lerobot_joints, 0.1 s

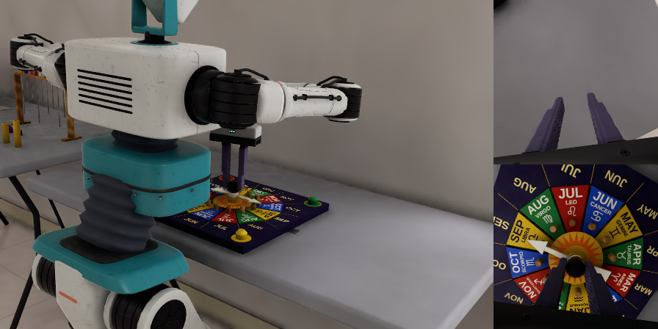R joints 84 15 -92 109 -96 88 -103, 352 0 78, 0 1 -100, -29 96 1, 31. L joints 112 83 -115 111 91 -87 -86, 377 428 113, 0 0 -100, -92 39 1, 40. Torso joints 293. Base. Camera -773 -906 573, 76 58 -29, 62 -79 4
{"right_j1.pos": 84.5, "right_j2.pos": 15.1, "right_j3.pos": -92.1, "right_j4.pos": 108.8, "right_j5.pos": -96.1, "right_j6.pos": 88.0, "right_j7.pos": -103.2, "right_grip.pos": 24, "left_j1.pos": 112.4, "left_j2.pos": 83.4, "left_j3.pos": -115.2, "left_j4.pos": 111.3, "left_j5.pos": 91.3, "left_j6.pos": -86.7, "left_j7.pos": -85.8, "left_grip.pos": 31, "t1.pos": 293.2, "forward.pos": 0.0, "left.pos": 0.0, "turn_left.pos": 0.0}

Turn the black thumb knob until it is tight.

{"right_j1.pos": 83.6, "right_j2.pos": 15.1, "right_j3.pos": -91.2, "right_j4.pos": 109.0, "right_j5.pos": -96.9, "right_j6.pos": 88.9, "right_j7.pos": -77.2, "right_grip.pos": 1, "left_j1.pos": 112.4, "left_j2.pos": 83.4, "left_j3.pos": -115.2, "left_j4.pos": 111.3, "left_j5.pos": 91.3, "left_j6.pos": -86.7, "left_j7.pos": -85.8, "left_grip.pos": 31, "t1.pos": 293.3, "forward.pos": -0.1, "left.pos": 0.0, "turn_left.pos": 0.0}
